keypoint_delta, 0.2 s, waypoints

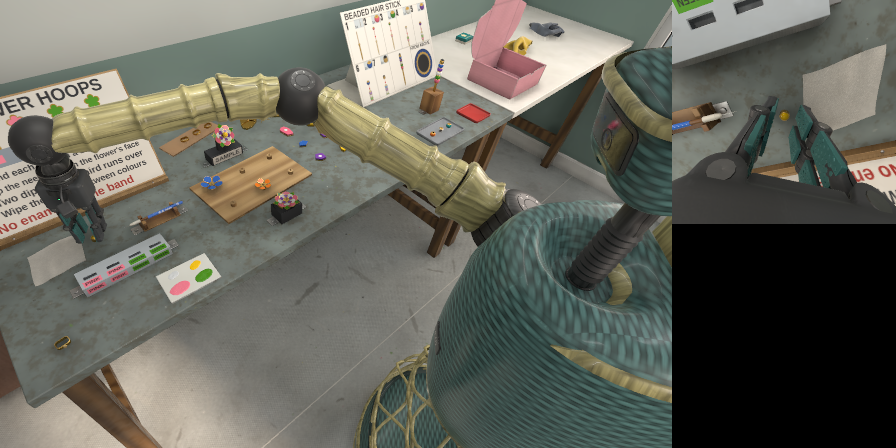R -494 669 583, 0 100 0, -98 0 -18, 27. Base. Camera 706, 5 72 69, 100 -7 0

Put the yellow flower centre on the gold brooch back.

R500511500500499499500500499 B500500500
